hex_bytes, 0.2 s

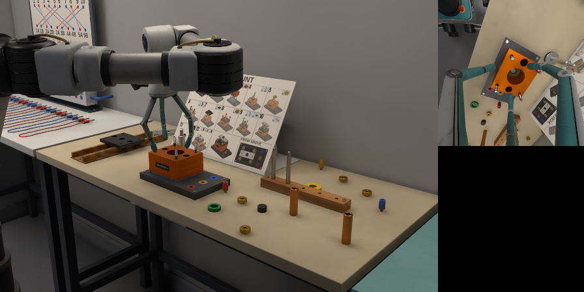R -149 416 1319, 4 99 9, 72 -9 69, 89, tips 0 -47 199, 44 25 199, -48 27 199. Base. Camera 532, 0 31 95, 100 1 0

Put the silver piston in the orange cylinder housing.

9799AD77E8447CFB3C9D780085E8007BA7D78008367E67FF800800800
